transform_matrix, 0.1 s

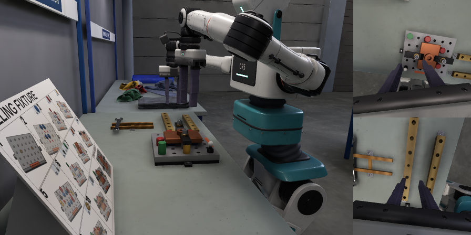R 352 -304 127, 0 0 -100, -100 7 0, 39. L 371 88 204, 1 0 -100, 24 -97 0, 60. Base. Camera 575 950 372, -18 -95 -25, -98 19 2
right matrix: -0.067 -0.998 0.001 0.352 -0.998 0.067 -0.001 -0.304 0.001 -0.001 -1.000 0.127; gripper: 0.039
left matrix: 0.970 0.244 0.008 0.371 0.244 -0.970 -0.002 0.088 0.008 0.004 -1.000 0.204; gripper: 0.060
base: 0.000 0.000 0.000

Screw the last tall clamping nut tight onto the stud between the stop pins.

right matrix: -0.067 -0.998 0.000 0.352 -0.998 0.067 -0.002 -0.304 0.002 0.000 -1.000 0.128
left matrix: 0.970 0.245 0.003 0.371 0.245 -0.970 0.006 0.142 0.005 -0.005 -1.000 0.209
